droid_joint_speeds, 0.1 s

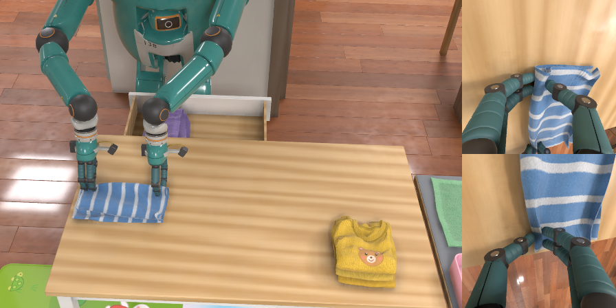R joints 97 34 -65 49 70 -75 36, 708 -144 800, 24 -1 -97, 97 0 24, 10, tips 0 -15 145, 12 12 147, -12 12 147. L joints 108 20 -86 33 -92 68 37, 710 47 799, 24 0 -97, 97 -1 24, 16, tips 0 18 145, 12 -15 146, -12 -16 146. Torso joints 410. Base. Camera 1845 270 1993, -73 -1 -68, -4 100 2

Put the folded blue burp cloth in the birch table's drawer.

[-0.07, 0.09, 0.01, 0.19, -0.09, 0.13, 0.17, 0.99, 0.000, 0.015, 0.000, 0.000, -0.016, 0.001, 0.000, -0.016, 0.000, -0.02, 0.12, -0.03, 0.25, -0.08, -0.12, 0.17, 0.93, 0.000, -0.011, 0.000, 0.000, 0.014, 0.000, 0.000, 0.012, -0.001, 0.000, 0.000, 0.000, 0.00]
